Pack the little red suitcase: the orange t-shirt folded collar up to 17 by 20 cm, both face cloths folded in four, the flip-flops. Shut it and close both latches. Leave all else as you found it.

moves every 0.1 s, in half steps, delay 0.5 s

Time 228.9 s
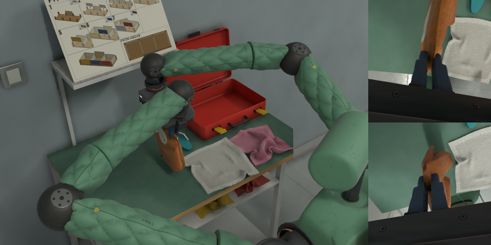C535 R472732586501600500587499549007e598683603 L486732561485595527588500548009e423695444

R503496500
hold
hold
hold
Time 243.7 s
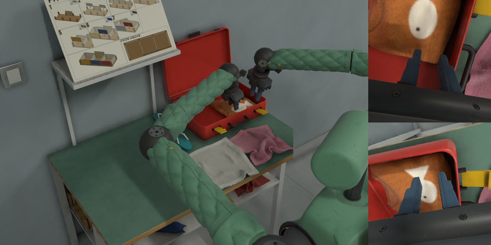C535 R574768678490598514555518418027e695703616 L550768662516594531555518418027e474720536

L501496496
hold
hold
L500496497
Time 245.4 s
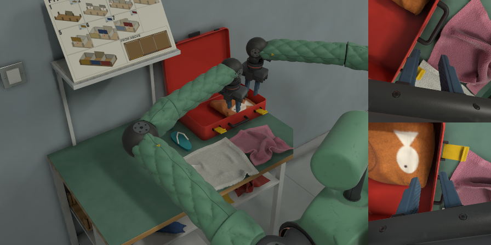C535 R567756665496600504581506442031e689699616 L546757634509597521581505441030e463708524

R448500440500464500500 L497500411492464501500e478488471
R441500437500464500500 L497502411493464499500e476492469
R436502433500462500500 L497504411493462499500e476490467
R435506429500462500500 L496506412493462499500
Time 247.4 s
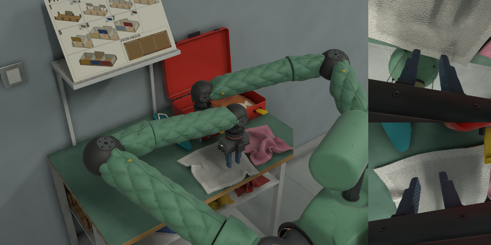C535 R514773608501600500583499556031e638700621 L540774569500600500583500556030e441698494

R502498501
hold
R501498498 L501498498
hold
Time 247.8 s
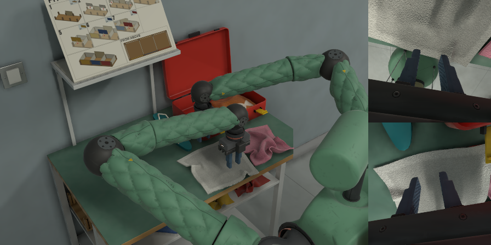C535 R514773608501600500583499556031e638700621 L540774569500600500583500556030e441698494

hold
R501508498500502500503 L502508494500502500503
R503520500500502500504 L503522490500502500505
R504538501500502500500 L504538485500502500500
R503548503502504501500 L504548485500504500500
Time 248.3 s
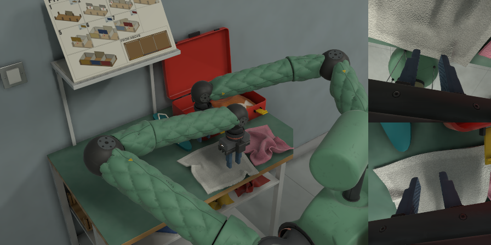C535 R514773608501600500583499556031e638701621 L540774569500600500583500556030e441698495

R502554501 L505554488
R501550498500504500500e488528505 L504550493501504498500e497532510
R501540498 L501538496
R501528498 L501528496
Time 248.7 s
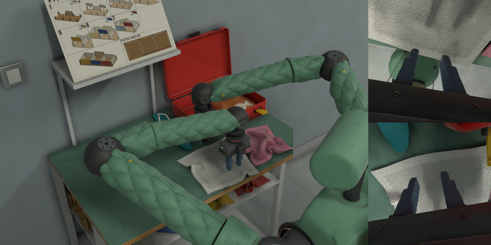C535 R514777609501600500584499555035e638703622 L541778567500600500584500555035e441700495

R501514498
L501506498
hold
hold
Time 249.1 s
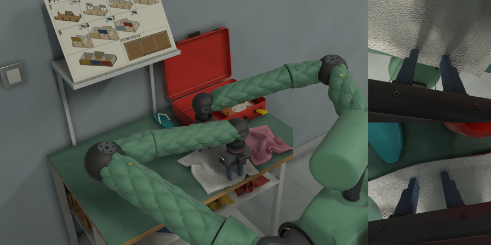C535 R515788609501600500585500553035e637707623 L541789566500600500585500552035e440705497

R500504497500500500494 L501506498500500500494
hold
hold
R501504498
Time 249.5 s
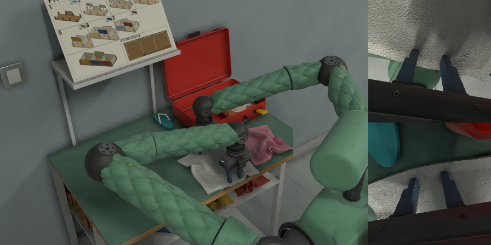C535 R515790609500600500585500553035e637708623 L541790566500600500585500552035e440706497

R501504498500500500494 L500506497498500499493
hold
R501504498498500499494 L500506497500500500494
hold
R501504498500500500493 L501506498500498500494
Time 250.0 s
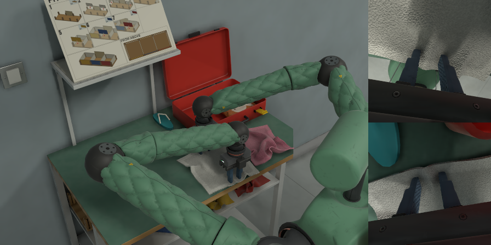C535 R515790609500600500585500552029e637708623 L541790566500600500585500552030e440706497

hold
R501504498500500500496 L501506498500500500495
hold
hold
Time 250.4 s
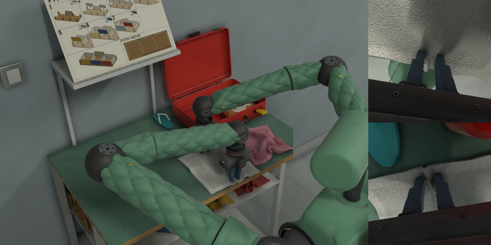C535 R515790609501600500585500552018e637708623 L541790566500600500585500552017e440706497

hold
hold
hold
hold
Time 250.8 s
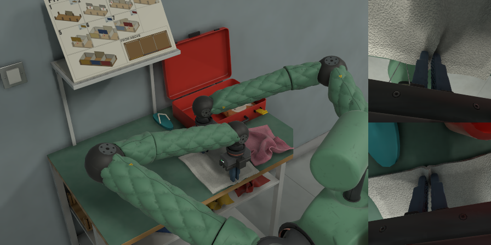C535 R515790609501600500585500552007e637708623 L541790566500600500585500553007e440706497

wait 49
R500494497 L500496497
R498482496 L497484495
R495466493 L495466493
R492450491500500500495 L494452492
R491444489 L491446489
R489450488500498500500 L489450488e493484481
R486452488 L488450490500498500500e494480479
R482450490500498500500 L487452491e494482479
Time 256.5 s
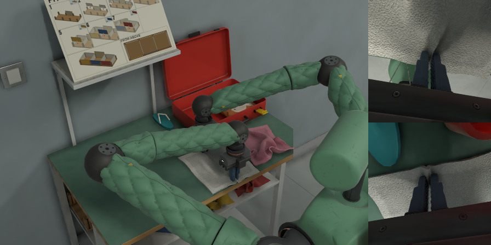C535 R514788609501600500585500552006e637707623 L541788566500600500585500553006e440705496

R479452490500498500500 L484454491500498500500
R476452488500496500500 L481452492500496500500
R475456486 L479456490
R472458487500496500500 L479458490500496500500
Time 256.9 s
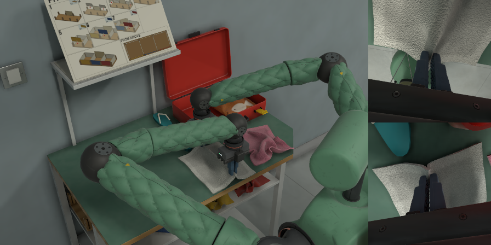C535 R512778607501600500585500553004e636702622 L539778564500600500585500553006e438699491

R468464486e459488489 L473464488
R466470484 L468470486
R463474482 L463474485
R460476482 L459476484
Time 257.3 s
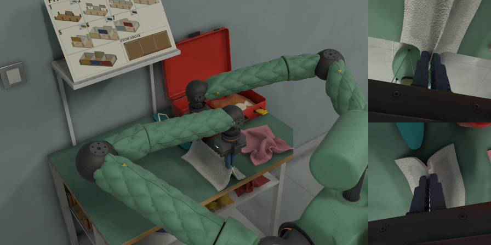C535 R508768605501600500584500555004e632698620 L535768563500600500584500555006e437696485

R466482484 L466482484e486504467
R475488489 L475488486
R487492494 L488492492499500502500
hold
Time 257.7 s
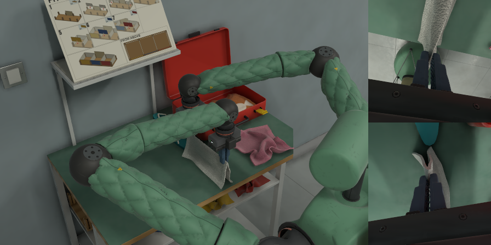C535 R500761602501600499583500556004e624695617 L529762560500600500583500556006e433694477

hold
hold
hold
hold
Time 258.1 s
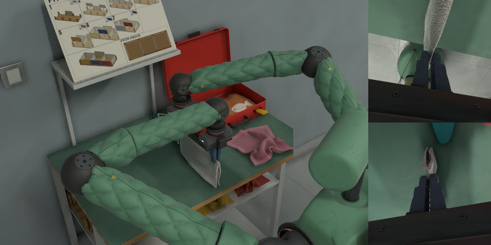C535 R494759600501600499583500556004e619694616 L522759557500600500583500556006e431694471

R504496498
L504498501
hold
hold
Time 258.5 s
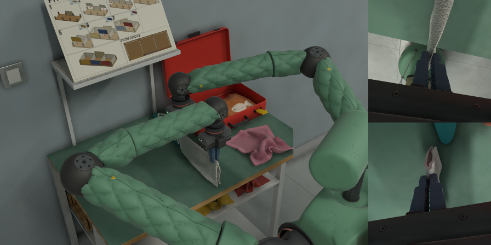C535 R493759600501600499583500556004e618694616 L522758557500600500583500556006e431694471

hold
hold
hold
hold
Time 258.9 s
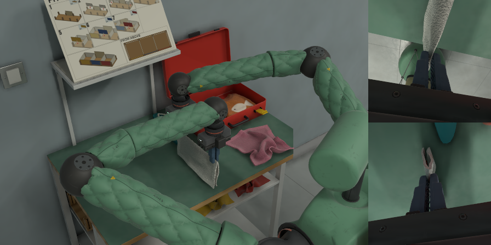C535 R493758599501600499583500556004e619694616 L522759557500600500583500556006e431694471

hold
hold
hold
hold
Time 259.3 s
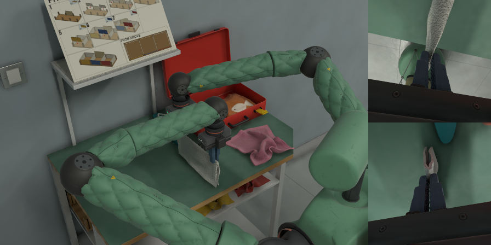C535 R493758599501600499583500556004e619694616 L522759557500600500583500556006e431694471

hold
hold
hold
hold
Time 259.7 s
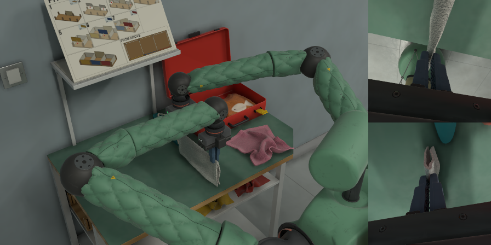C535 R493758600501600499583500556004e619694616 L522759557500600500583500556006e431694471

hold
hold
hold
hold
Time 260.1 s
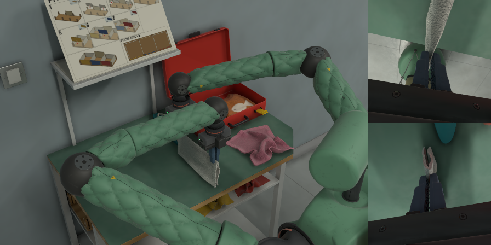C535 R493758600501600499583500556004e619694616 L522759557500600500583500556006e431694471

hold
hold
hold
hold
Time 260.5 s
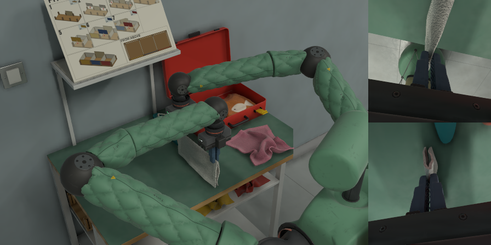C535 R493758600501600499583500556004e619694616 L522759557500600500583500556006e431694471

hold
hold
hold
hold
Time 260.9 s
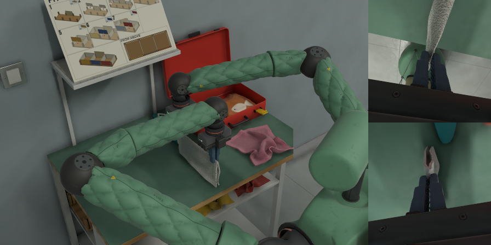C535 R493758600501600499583500556004e619694616 L522759557500600500583500556006e431694471

hold
hold
hold
hold
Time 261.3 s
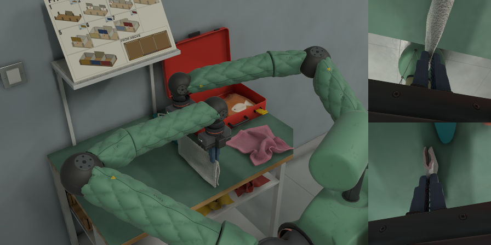C535 R493758600501600499583500556004e619694616 L522759557500600500583500556006e431694471

hold
hold
hold
R495500496501500498500 L495500493501500498500
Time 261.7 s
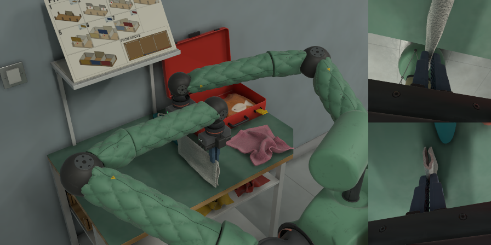C535 R493758600501600499583500556004e619694616 L522759557500600500583500556006e431694471

R487504491504500495500 L486506488504500495500
R473510485505498494500 L476512482504500493500
R464514480506498492500 L468516478505500491500
R464518480508500491500 L466516479508500491500
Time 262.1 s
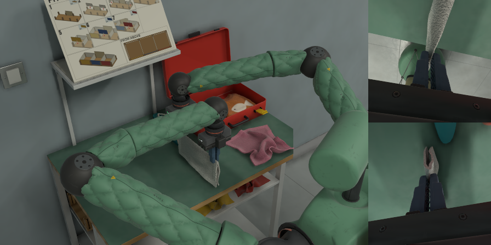C535 R493758600501600499583500556004e619694616 L522759557500600500583500556006e431694471

R466520479508500491500 L467518477508500491500
R468520478508500491500 L470520477506500490500
R471522478508500488500 L471522478508500488500e477540441
R471524478509500487500 L471524478508500488500
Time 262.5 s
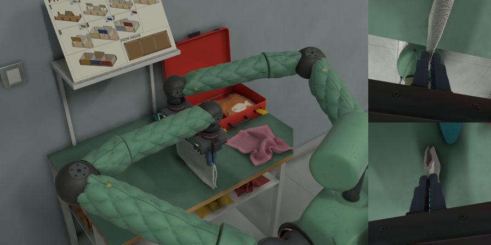C535 R489760598504600502583496556004e614693614 L518761555504600502583496556006e428697466

R471524478509500487500 L471522478509500489500
R473524480510500488500 L473524480508500488500
R473524480510500488500 L473526480508500488500
R473524480510500488500 L473526480509500487500
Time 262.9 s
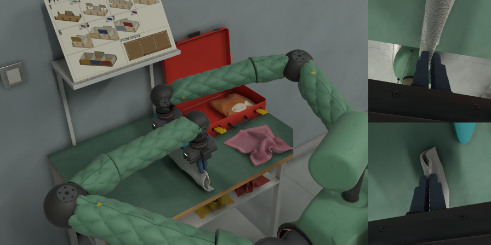C535 R481766593512599507582486555004e599694608 L510766550512599508582485555005e421706450

R473526480509500487500 L473526480509500487500
R473526480509500487500 L473526480509500487500
R476526482510500485500 L476528482510500485500
R479528482510500485500 L476528482510500485500
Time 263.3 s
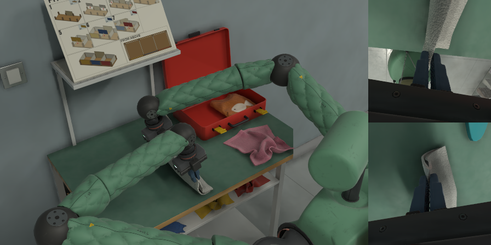C535 R474771588521597514580475554004e586695602 L503772546521597514581475554005e418714437

R477528481510500485500 L476528482510500485500
R477530483513500485500 L476528482510500485500
R477528483513498485500 L477528483510500485500e502532439
R482522484509498487500 L483524486509500489500e503520453
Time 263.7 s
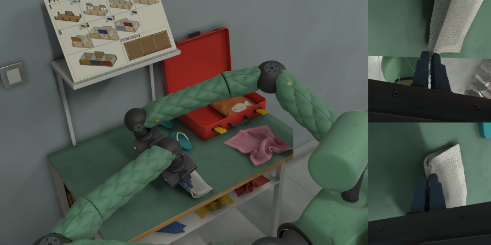C535 R469777585530594519578465552004e577697597 L498777542529594519578465552005e416721426

R488514490505500491500e456524462 L489516491506498492500
R497508495e470518477 L497506495
L501500498501500498500
hold
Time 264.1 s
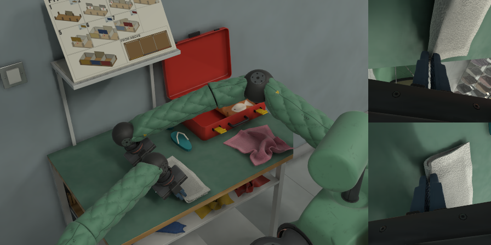C535 R463784581541587527572451548004e562702586 L491784538541587527573451548005e416730409

hold
R498494499500500500510 L500494497500500500506
R497492497501500498518 L497492495500500500517
R497490495 L497490495
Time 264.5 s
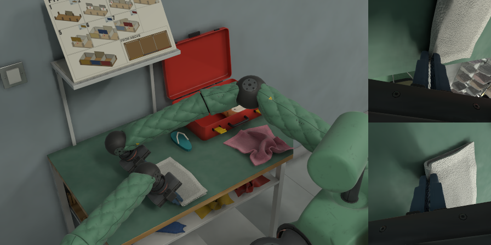C535 R461787579544585529570447547004e558703583 L490787536544585530570447547005e417731405

R498490493 L495490496
R500492497
hold
hold
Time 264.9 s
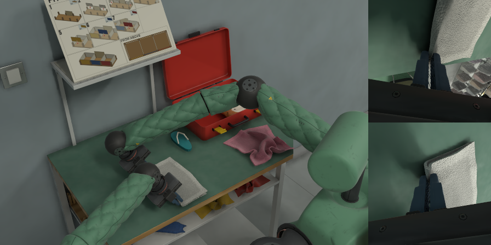C535 R460787579544585529570447547006e557703582 L489787536544585530570447547006e417731405

hold
hold
hold
R492480491498500506503 L495480493496500505500
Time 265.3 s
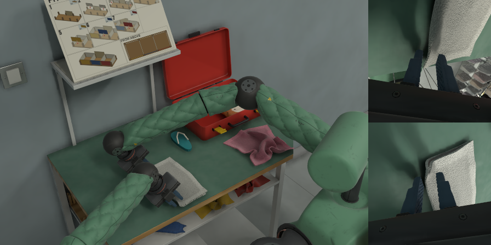C535 R460785578545584529570446547022e556703581 L488786536544585530570447547022e417731403

R482462484494500510505 L483462486494500510504
R479448482491506516500 L471448478490500515500
R485452484492512519503 L465446473489500517506
R496462489496522520500 L462452473489500517500
R509472492499528520503 L460462474489500517500
R518480494499532520500 L458468475489500517500
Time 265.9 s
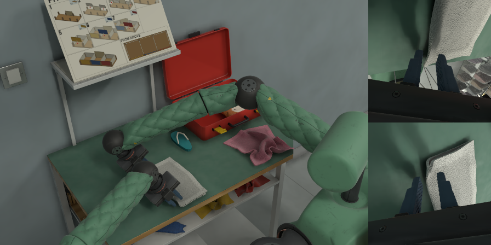C535 R457782577542586528572450548027e556701581 L486783534541587528572450548022e417730403

R524480494500534518503 L460470474489500517505
R529484491500534518500 L461474475490500515500
R530486489500534518503 L460478476490500515500
R532490490500534518500 L460480476490500515500
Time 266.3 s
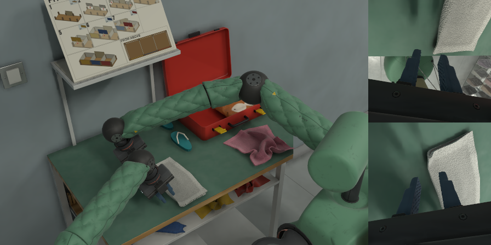C535 R456775575533592520584462539033e561698584 L478773529531593521577463552028e418726400

R531492492500532518500 L461480478490500515500e503488497
R528494492500532516500 L464482480491500513500
R528494492500536513500 L464482480492502512503
R528496492499538510500 L465482483495502509500
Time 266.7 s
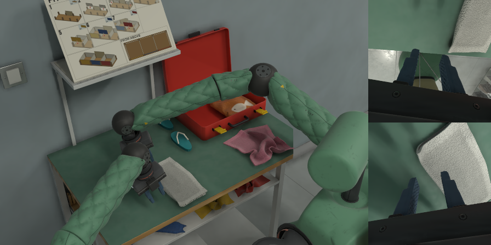C535 R460772573525596514594473520039e568695589 L470769524522596515580473554033e419725398

R527498489499536510503 L465482483498500506500
R529498491499536507500 L465484486496500505500
R529498491499538507500 L465484486496500505500
R529498491499538507500 L468484488496500505500
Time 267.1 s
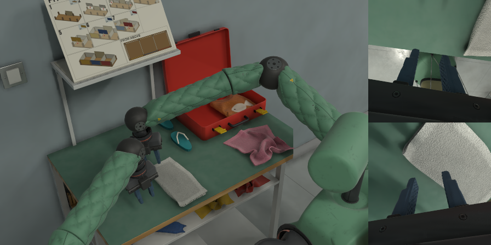C535 R466771571515598509599486493039e579691596 L461765520512599508582486555033e419723395

R529498491499538507500e518492507 L468484488498500506500
R529498491498536506500e516490506 L468486491498500506500
R529500491498536506500e516496509 L467486490496500505500
R529502491499538507500 L465488492496500505500
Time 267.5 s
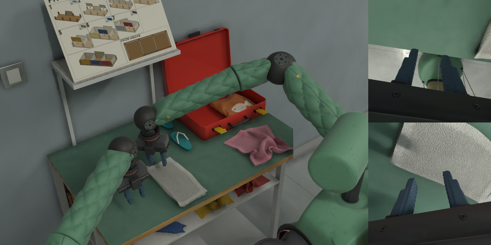C535 R471771570512599505595490470042e584689599 L454763517509599505583490555036e420723393

R529502491499538507503 L467490493498500506500
R530502489499538507500 L467490493498500506500
R529504488499536507500 L468490494496498505500
R523504491499530507500 L474494496496500505500
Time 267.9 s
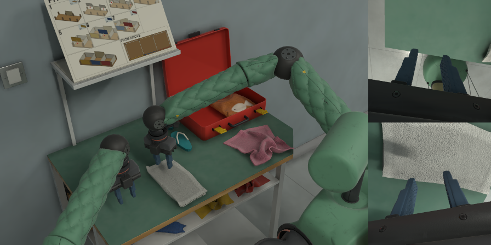C535 R477772568507600502582495443042e592685601 L446760514505600503583494555036e421723390

R518502494499520504500 L483496499
R511500496499510502500
R505498497500504500500 L498496499
R503496500
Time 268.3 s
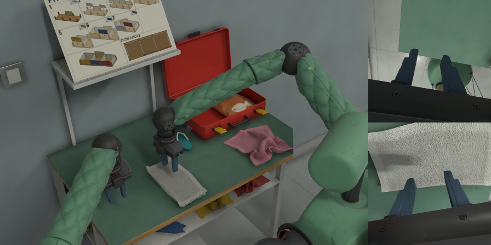C535 R482773566503600500566498425045e597682602 L439759513502600501583497555036e421723389

R503496500
hold
hold
L504496501
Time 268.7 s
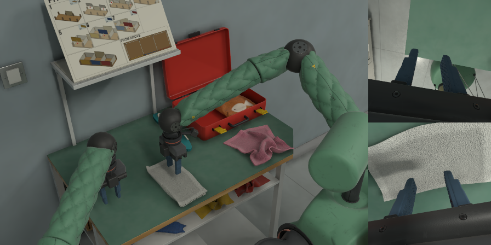C535 R485774565500600499556500417045e600680603 L436758513501600500583500555036e421723390

hold
L506496500
hold
L503496500
hold
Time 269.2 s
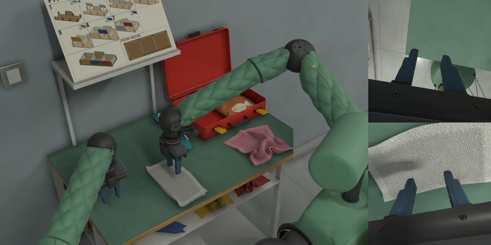C535 R485774565500600500556500417045e600680603 L436758513501600500583500555036e421723390

R503502500 L503496500
R504512501500498500500
R507526501500496500500
R509538502500494500500
R509546502500494500500
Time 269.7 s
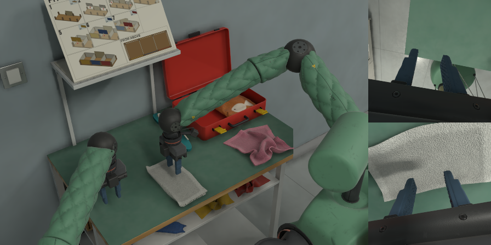C535 R485774565500600500556500417045e600680603 L436758513501600500583500555036e421723390

R506550500500494500500
R504542498
R504532498
R503520500
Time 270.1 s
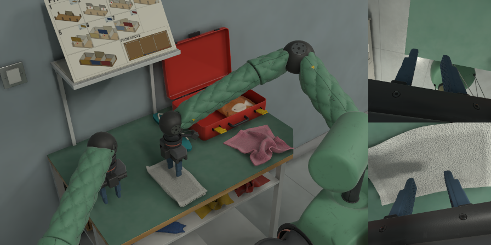C535 R486779565500600500558500418045e600683604 L436758513501600500583500555036e421723390

hold
hold
hold
R503502500499500502492
